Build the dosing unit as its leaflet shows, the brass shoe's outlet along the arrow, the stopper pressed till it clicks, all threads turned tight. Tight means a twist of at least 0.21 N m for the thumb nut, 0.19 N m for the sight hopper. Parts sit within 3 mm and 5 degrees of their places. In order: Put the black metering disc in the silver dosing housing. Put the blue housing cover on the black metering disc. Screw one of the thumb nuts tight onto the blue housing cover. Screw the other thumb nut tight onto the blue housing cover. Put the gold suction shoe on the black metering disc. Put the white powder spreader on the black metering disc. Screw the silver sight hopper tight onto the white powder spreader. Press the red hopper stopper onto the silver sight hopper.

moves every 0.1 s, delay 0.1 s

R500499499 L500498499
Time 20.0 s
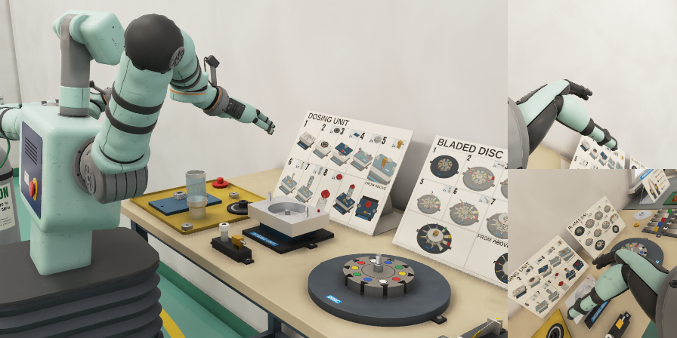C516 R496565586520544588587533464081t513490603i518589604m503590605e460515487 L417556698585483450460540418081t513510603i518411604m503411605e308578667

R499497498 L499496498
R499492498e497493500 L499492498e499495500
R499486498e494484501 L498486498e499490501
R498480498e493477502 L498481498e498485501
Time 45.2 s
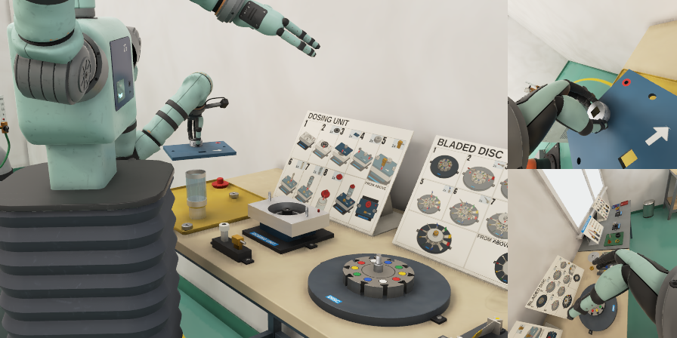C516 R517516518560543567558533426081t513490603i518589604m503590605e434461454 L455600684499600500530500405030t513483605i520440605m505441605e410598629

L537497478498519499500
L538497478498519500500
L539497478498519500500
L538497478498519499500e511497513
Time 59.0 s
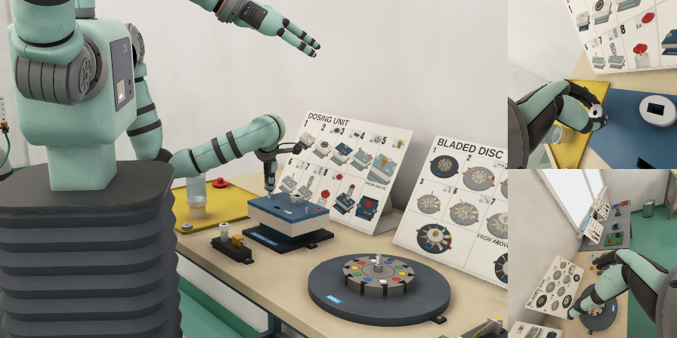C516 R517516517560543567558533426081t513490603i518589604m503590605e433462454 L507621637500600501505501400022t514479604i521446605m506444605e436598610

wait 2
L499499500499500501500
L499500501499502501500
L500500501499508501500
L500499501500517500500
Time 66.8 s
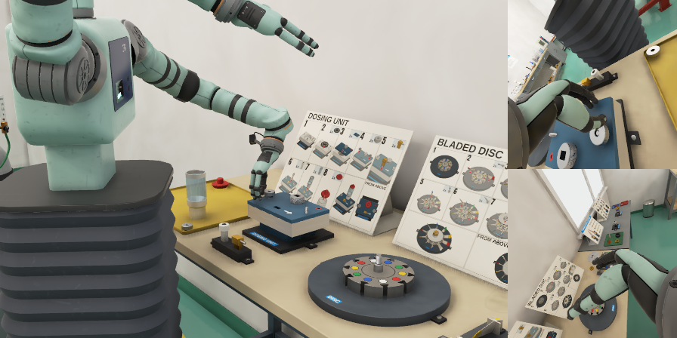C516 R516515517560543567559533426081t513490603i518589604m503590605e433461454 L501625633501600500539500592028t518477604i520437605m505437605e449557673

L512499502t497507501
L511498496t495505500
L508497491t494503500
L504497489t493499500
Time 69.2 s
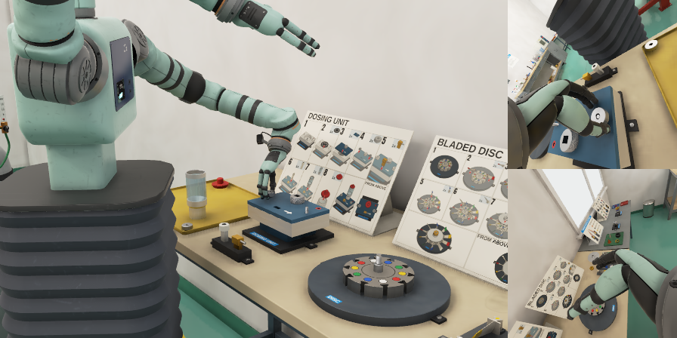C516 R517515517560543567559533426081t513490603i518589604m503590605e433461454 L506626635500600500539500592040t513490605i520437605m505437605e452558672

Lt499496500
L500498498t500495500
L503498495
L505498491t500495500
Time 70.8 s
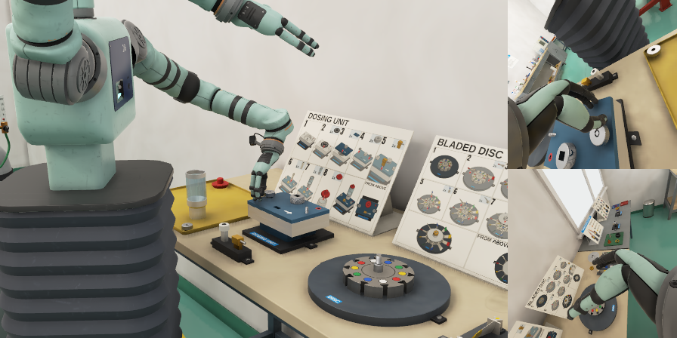C516 R516515517560543567559533426081t513490603i518589604m503590605e434461454 L501626633500600500539500592026t518476603i520437605m505437605e449558673

L511499503t497508501
L511498499t495507501
L510498494t494504500
L507498490t493500500
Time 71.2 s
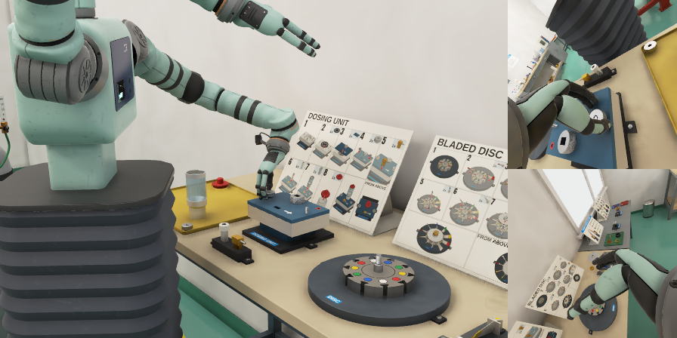C516 R517516518560543567558533426081t513490603i518589604m503590605e434461454 L506626635500600499539501592038t518488605i520437605m505437605e452558672

L503498488t495498500
L499498487t496495500
L494499489t498494500e500499501
L490499491t501493499
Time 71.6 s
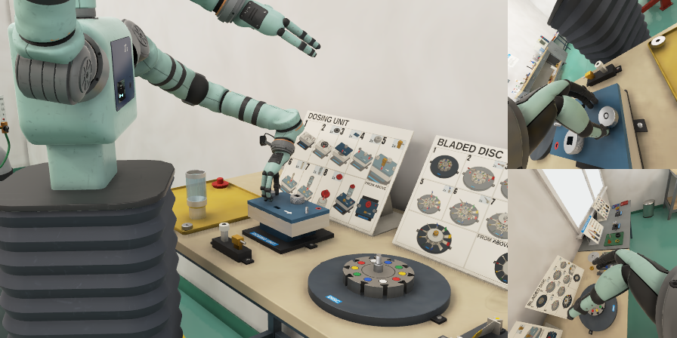C516 R517516518560543567558533426081t513490603i518589604m503590605e433461454 L508626631500600500539500592041t510491605i520437605m505437605e454559670

L487498494t504492499
L485498498t507491500
L486499505t510493500
L487499509t512497501
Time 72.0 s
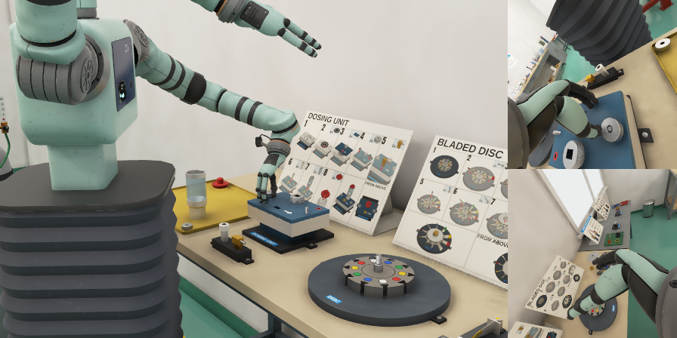C516 R517516517560543567558533426081t513490603i518589604m503590605e433462454 L505626628500600500540500592034t504484603i520437605m505437605e452558672

L488500509t512503501
L490501509t510507502
L497500512t503506501
L503499514t497504501
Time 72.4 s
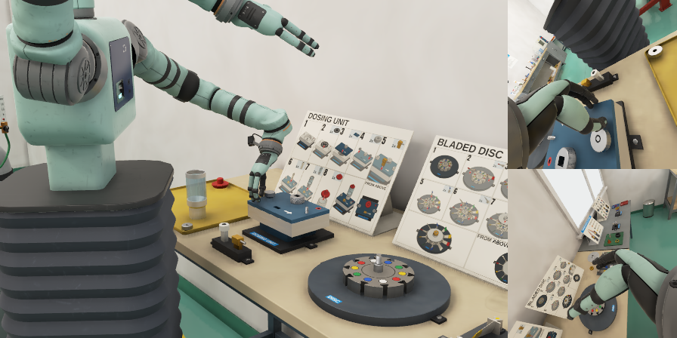C516 R516515517560543567559533426081t513490603i518589604m503590605e433462454 L499626631501600500539500592030t516480604i520437605m505437605e448557674

L508498512
L512498509t496501500
L514498505
L513498501
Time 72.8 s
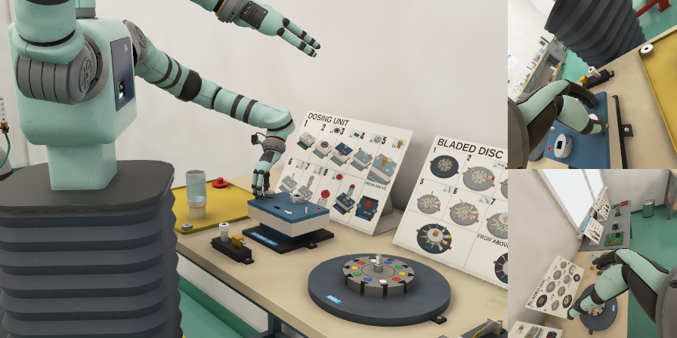C516 R517516518560543567558533426081t513490603i518589604m503590605e433461454 L503626637500600499539501592034t514484605i520437605m505437605e450557673

L508498500
hold
hold
L499498499500499500500
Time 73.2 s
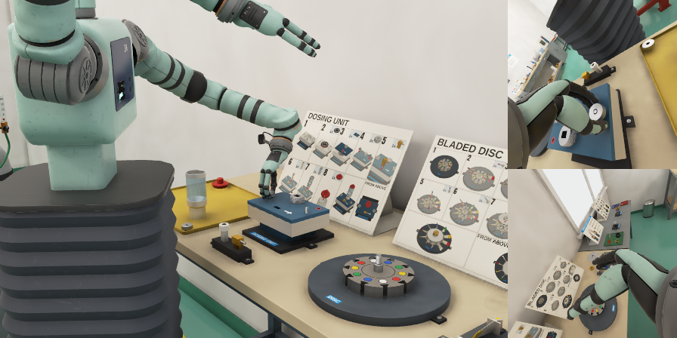C516 R517516517560543567558533426081t513490603i518589604m503590605e433461454 L507626637500600499539501592034t513484604i520437605m505437605e453557671

L499498499500492500500
L499498500500483500500
L499499499500469500500
L499499500500457500500
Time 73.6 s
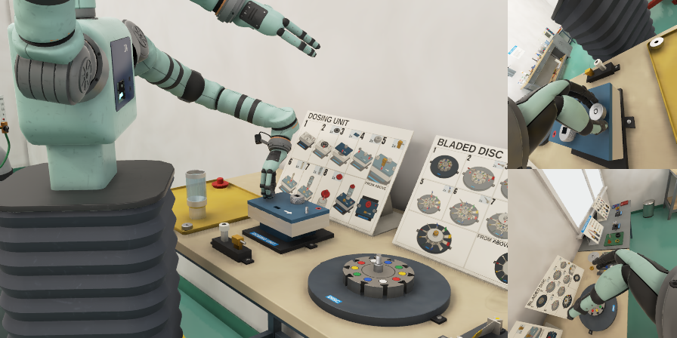C516 R517516517560543567558533426081t513490603i518589604m503590605e433462454 L507626637500600500527501596034t513484604i520437605m505437605e450557673

L498498500500452500500
L498498500500451499500
L499499500500452499500
L499499499500453500500
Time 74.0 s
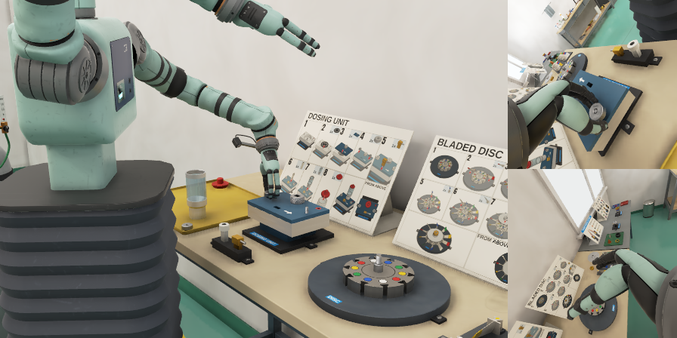C516 R517515518560543567559533426081t513490603i518589604m503590605e433462454 L507626637499600500459499591034t513484604i520437605m506437605e437554680

L498498497499454500500e477504503
L498498496499454499500
L500498498500452499500
L500498500501451499500e473553472
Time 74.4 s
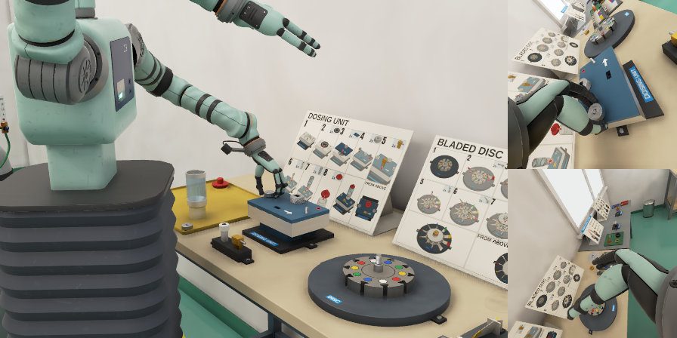C516 R517516517560543567559533426081t513490603i518589604m503590605e434461454 L507626637498600499410499543034t513484604i520437605m506437605e427556681

L500498501502450499500
L500498501502449499500
L500498500502450499500
L500498499502450500500
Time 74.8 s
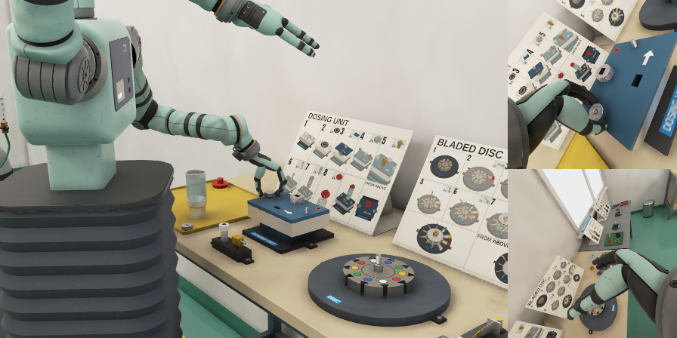C516 R517515517560543567558533426081t513490603i518589604m503590605e433462454 L507626637500600498404499471034t513484604i520437605m506437605e419578666

L500499499501450500500
L500499499501451501500
L499499498502461501500e520520440
L498499498502474501500e516508465
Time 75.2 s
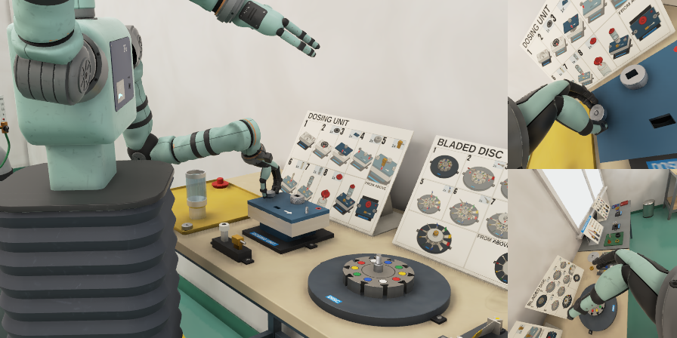C516 R517516517560543567558533426081t513490603i518589604m503590605e433461454 L507626638501600498450498413034t513484604i520437605m506437605e424596637

L499499499501486501500
hold
hold
L499498500501500500500
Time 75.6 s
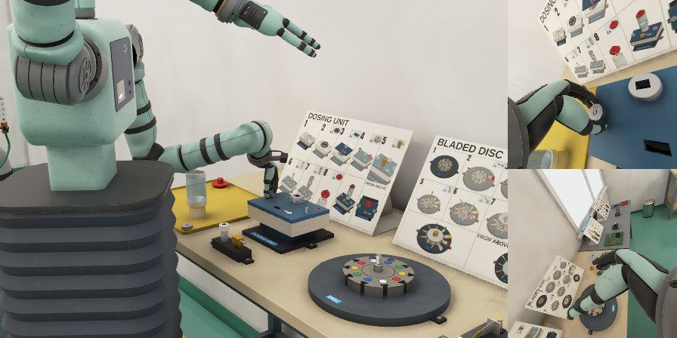C516 R517516517560543567558533426081t513490603i518589604m503590605e433462454 L507626637500600499473499404034t513484604i520437605m506437605e428598627

L499498500
hold
L500499500
L501499501t500498500i500501500m500501500
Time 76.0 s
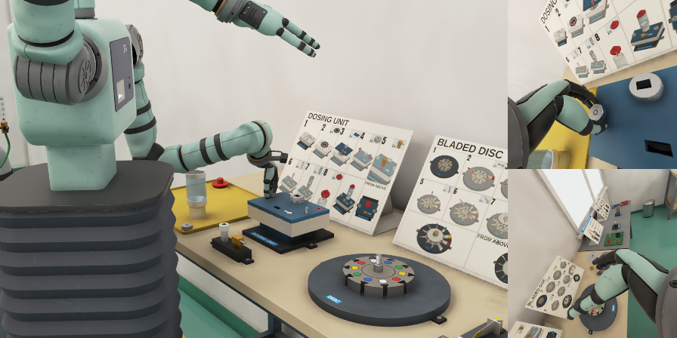C516 R517516517560543567558533426081t513490603i518589604m503590605e433462454 L507626637500600500473500404034t513484604i520437605m506437605e428598627

Lt500495500i500504500m500504500
Li500504500
Lt500495500i500505500m500504500
Lt500501500i500505500m500504500
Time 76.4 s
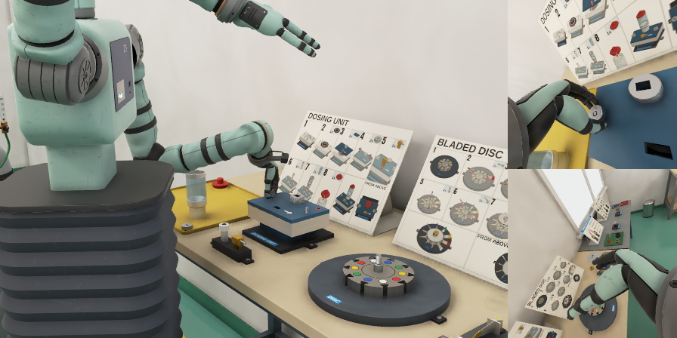C516 R517516517560543567558533426081t513490603i518589604m503590605e433462454 L508626637500600500473500404029t513482605i520440605m505440605e429598627

Li500504500m500504500
Li500505500m500502500
Lt501488498i500504499m500503499
Lt502474492i499509497m499509496
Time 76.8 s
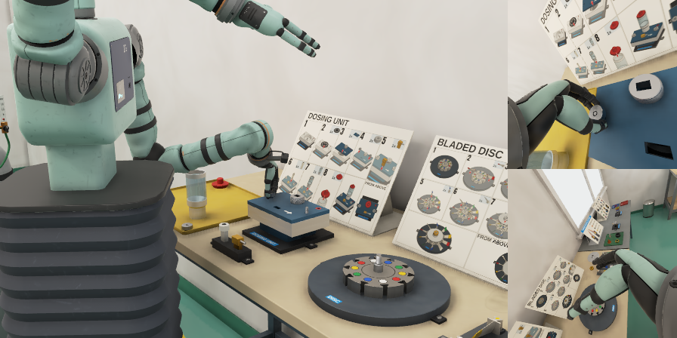C516 R517516517560543567558533426081t513490603i518589604m503590605e433462454 L507626637500600500473500404026t513483605i520445605m506443605e429598627

Lt503467487i498513495m499513494
L499498500500501500500t502473490i498511496m499511495
L499498501500512500500t502471489i498513495m500513495
L499498501500526499500i498514495e486490542
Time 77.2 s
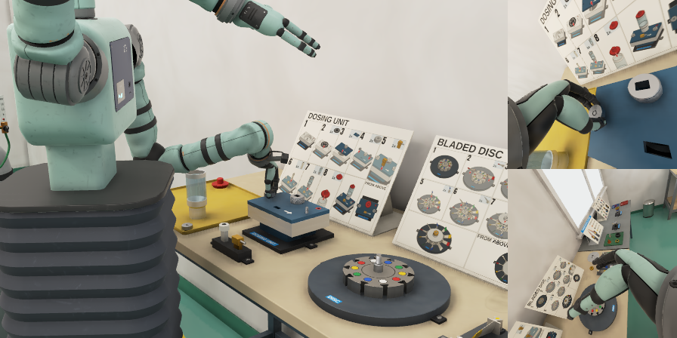C516 R517516517560543567558533426081t513490603i518589604m503590605e433462454 L508626637500600500470500405021t514478604i520445605m504444605e428598630

L498498501500532499500
L498498501499534500500t502468486i497514495m500514494e487477555
L499498501499539500500t502467485i497515494m499515493
L499498501499542500500
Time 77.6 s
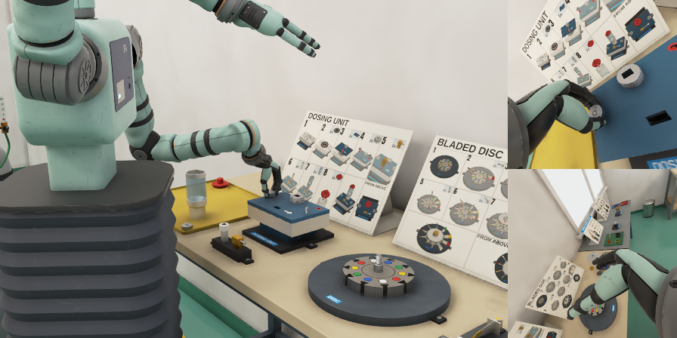C516 R517516517560543567559533426081t513490603i518589604m503590605e433462454 L507626637500600500434500425021t514478604i521446605m505444605e423592647

L498498501500530500500
hold
hold
Lt499469486i497516494
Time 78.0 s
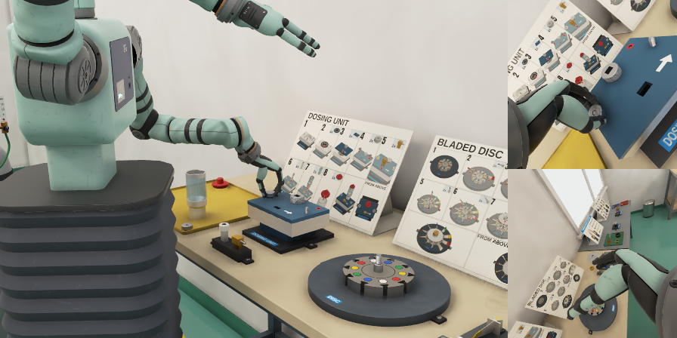C516 R517516517560543567558533426081t513490603i518589604m503590605e433462454 L507626637500600500409500458020t516477604i520446605m504444604e420582662

L499498502499501500500
L499498502499512500500
L499498502500525499500e501472527
L499498502500521499500
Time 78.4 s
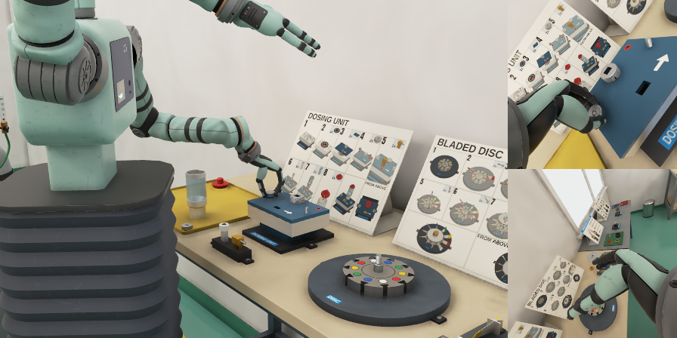C516 R517516517560543567558533426081t513490603i518589604m503590605e433462454 L507626636500600499406499465020t516477604i520446605m504444604e420579665

L499498502500509500500t498469486m501515493
hold
L500498502
L500498502500501500500
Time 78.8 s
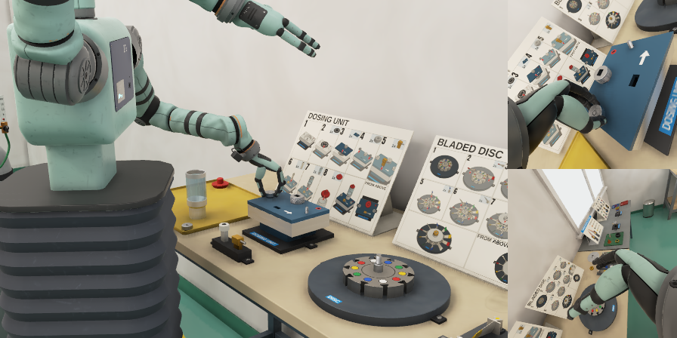C516 R517516517560543567558533426081t513490603i518589604m503590605e433462454 L507626637500600500401500483020t516477604i520446605m505444604e420573670

L499498502500512500500t497468485
L499498502500525500500
L500498502500521499500
L500498503
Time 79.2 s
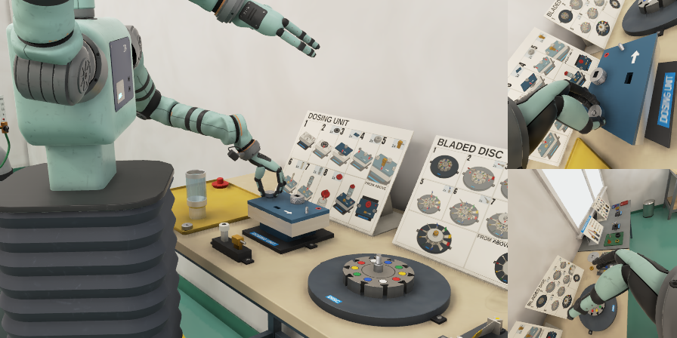C516 R517516517560543567559533426081t513490603i518589604m503590605e433462454 L507626636500600500400500502020t513477604i520446605m505443605e421568675

L500498503500502500500
hold
L501498503500500500500
L501498503500501500500
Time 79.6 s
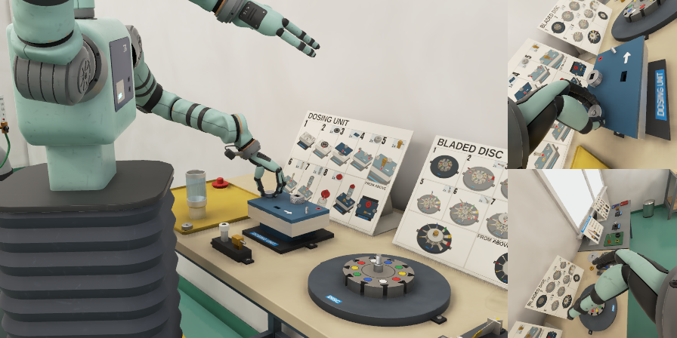C516 R517516517560543567558533426081t513490603i518589604m503590605e433462454 L507626636500600500400500510020t513477604i520446605m505443605e422565676

L500498502500512500500
L500498502500525500500
L501498503500521500500t499469486
hold
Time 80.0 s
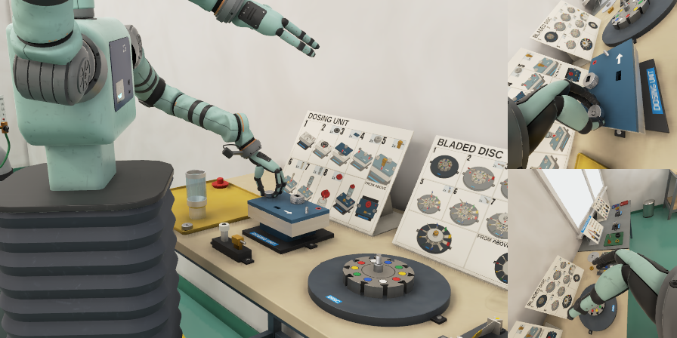C516 R517515517560543567559533426081t513490603i518589604m503590605e433462454 L507626636500600500404500528020t512477604i520446605m505443605e425559679

L501498503
hold
L501498503500501500500
L501498502500512500500
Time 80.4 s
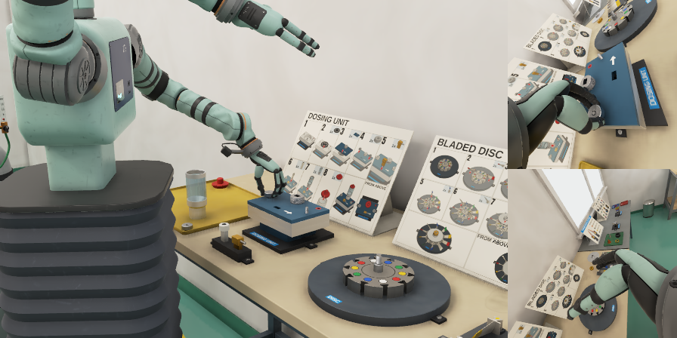C516 R517516517560543567559533426081t513490603i518589604m503590605e433462454 L507626636500600499406500535020t512477604i520446605m505443605e426557680

L501499502500525500500
L501498503500521499500
hold
hold
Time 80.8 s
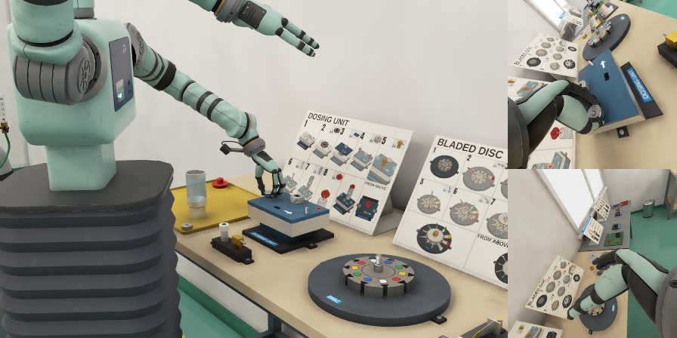C516 R517515517560543567559533426081t513490603i518589604m503590605e433462454 L506626636500600499418501558020t512477604i520446605m505443605e431549683

hold
L502498503500508500500
L502498503500515500500
L502498502500511500500t501469486m499517492
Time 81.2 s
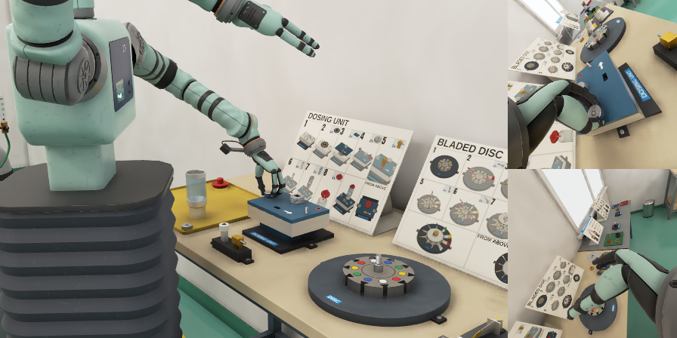C516 R516515517560543567559533426081t513490603i518589604m503590605e433462454 L506626636500600499421500561020t512477604i520446605m505443605e433548683

L502498502
hold
hold
L502498503501515499500
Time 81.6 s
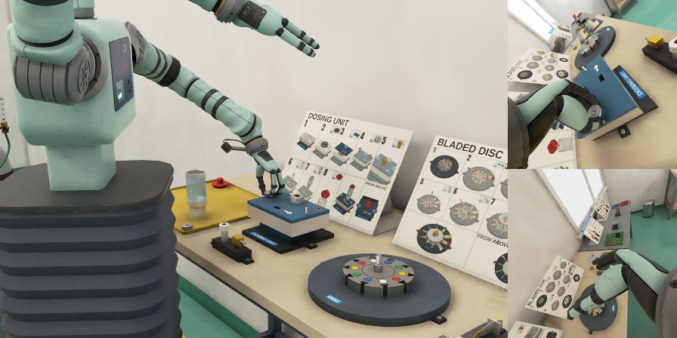C516 R517515517560543567559533426081t513490603i518589604m503590605e433462454 L506626637499600499427500569020t513477604i520446605m504443604e434547683

L502498503501527499500
L502498502500520500500
hold
hold
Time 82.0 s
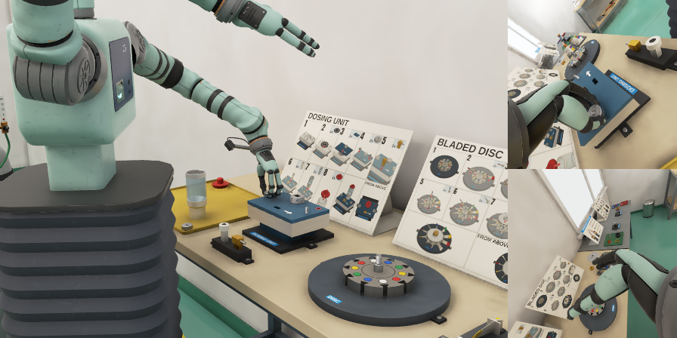C516 R517516517560543567559533426081t513490603i518589604m503590605e433462454 L506626637500600500447500585020t515477604i520446605m503444604e437549682

hold
L501498501500508499500t496470487m501517493
L501498501499515499500
L502498501499511500500
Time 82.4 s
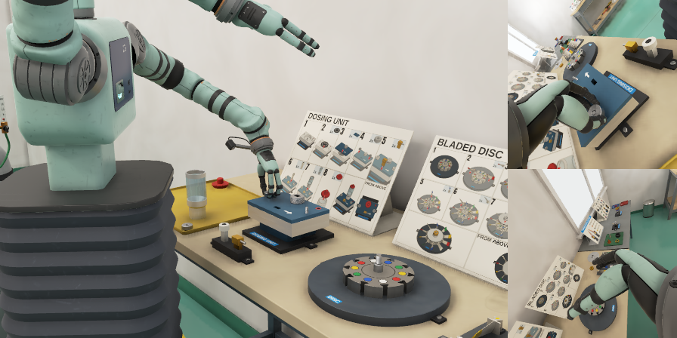C516 R517515517560543567559533426081t513490603i518589604m503590605e433462454 L506626637500600500452500587020t516477604i520445605m503444604e437549681

hold
Lt494470486
hold
L501498501500502499500
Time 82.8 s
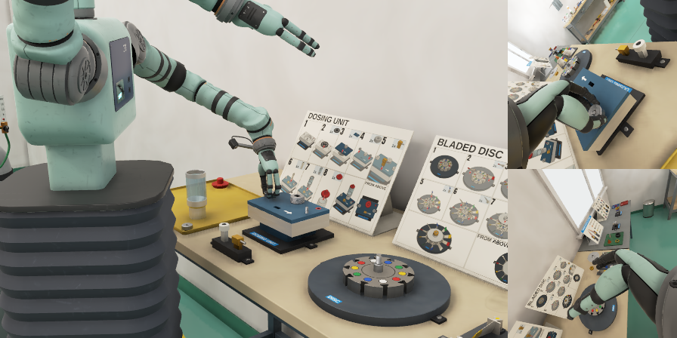C516 R517515517560543567559533426081t513490603i518589604m503590605e433462454 L506626637500600499460501592019t516476604i520445605m503444605e438551681

L501498501501508499500
L501498501501514500500t493470486i498517493m501517492
L502498501500511500500
hold
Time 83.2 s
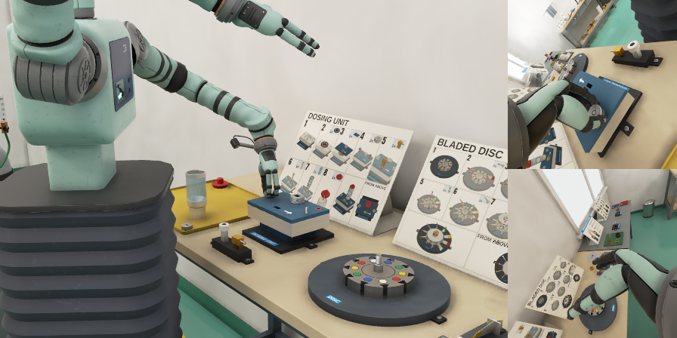C516 R517515517560543567558533426081t513490603i518589604m503590605e433462454 L506626637500600500470500595019t516476604i520445605m504444605e440552680

Lt492470486i496516494
L501498500
L501498500500502500500
L501498501500509500500t491470486
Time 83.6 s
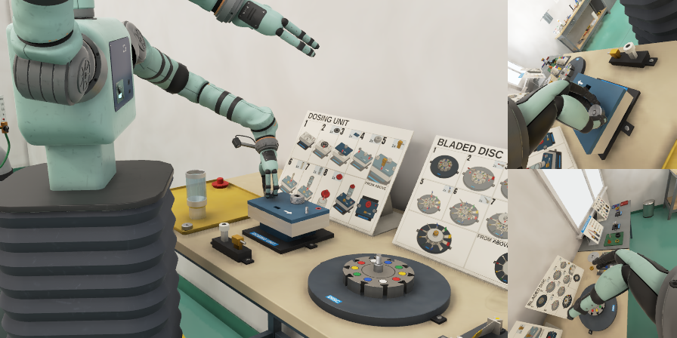C516 R517515517560543567559533426081t513490603i518589604m503590605e433462454 L506626637500600499473501596019t516476604i520446605m504443605e440552679

L502498501500514500500
L502498501500511499500
hold
Lt489470486
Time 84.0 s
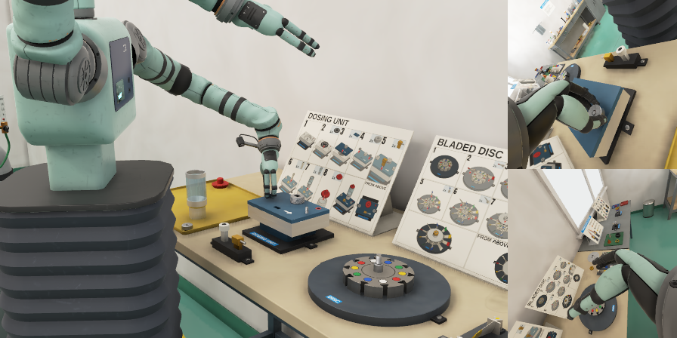C516 R517515517560543567559533426081t513490603i518589604m503590605e433462454 L506626637500600499486501599020t516476604i519445605m504443605e442553678

hold
L502498500501503500500
L502498500501509500500
L502498501500514500500
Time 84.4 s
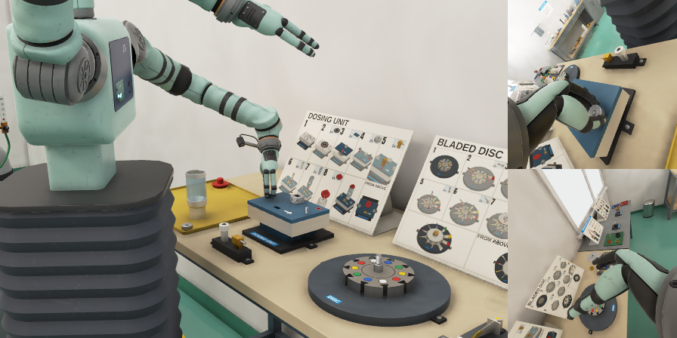C516 R516515517560543567559533426081t513490603i518589604m503590605e433462454 L506626637500600499487501599020t516477604i519445605m504443605e443553678

L502498501500511500500
hold
L501498500
Lt497471487i498519493
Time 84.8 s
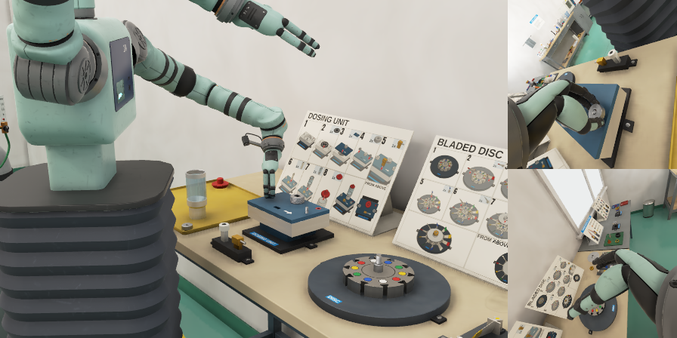C516 R517516517560543567558533426081t513490603i518589604m503590605e433462454 L507626637500600500500500600021t508477604i520444605m504443605e445554677

Lt498478492i498514495m501514494
Lt499492498i499505499m501505499
Lt500501500i499499500m500499500
Li499499500
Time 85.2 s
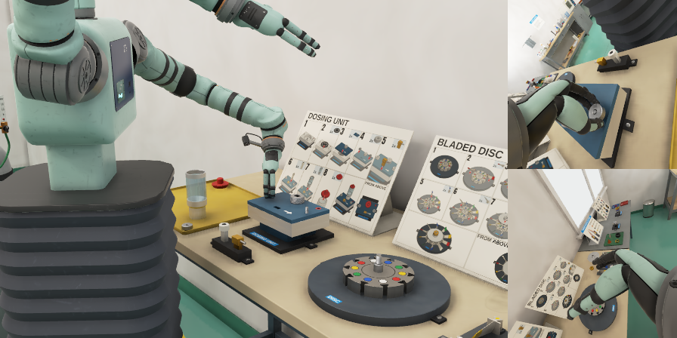C516 R517516517560543567558533426081t513490603i518589604m503590605e433462454 L507626637500600500500500600022t509478604i520443605m504443605e445554677

Lt499501500i499498500m500498500
Lt499502500i500498500m500498500
Lt500507500i500495500m500494500
Lt502507500i500493500m501492500
Lt503505500i500495500m501495500
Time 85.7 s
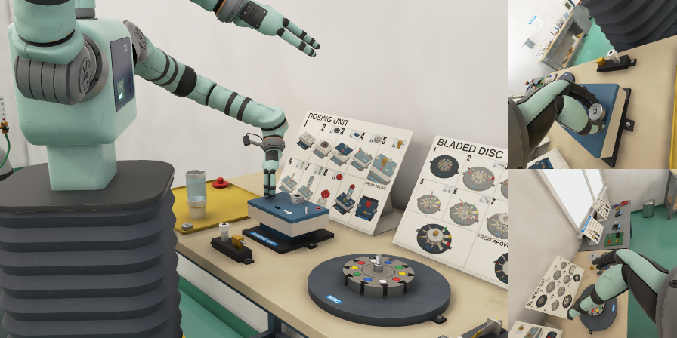C516 R517516517560543567558533426081t513490603i518589604m503590605e433462454 L507626638500600500501500600032t508483604i520438606m504438605e445554677

Lt503502500i500499500m501499500
Lt503500500m501502500
hold
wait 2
L499496499
